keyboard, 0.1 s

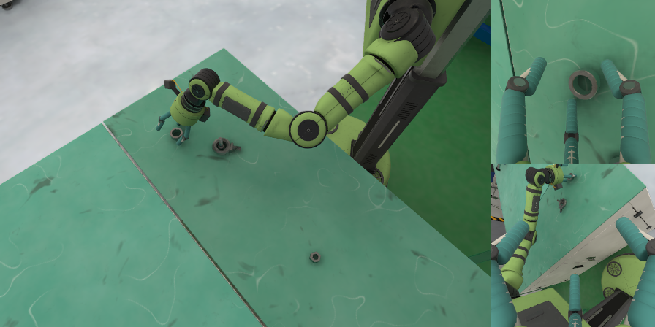R 146 475 911, -58 56 -60, -54 29 79, 102. L -223 801 524, -52 85 -5, 34 26 90, 71. Camera 828, 0 89 46, 100 0 0

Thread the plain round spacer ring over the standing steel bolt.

L> x28
